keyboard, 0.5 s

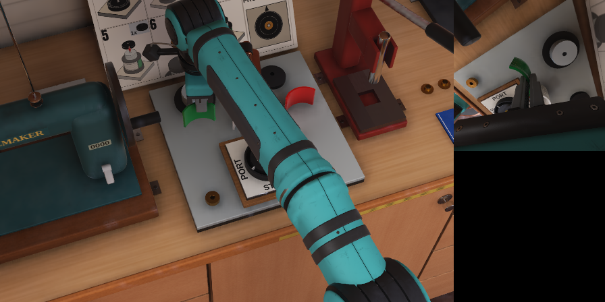R -60 1110 831, 0 100 0, -4 0 100, 4. Camera 1222, -1 84 55, 100 1 0

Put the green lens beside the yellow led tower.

> d104 r9 s26 e34 x4
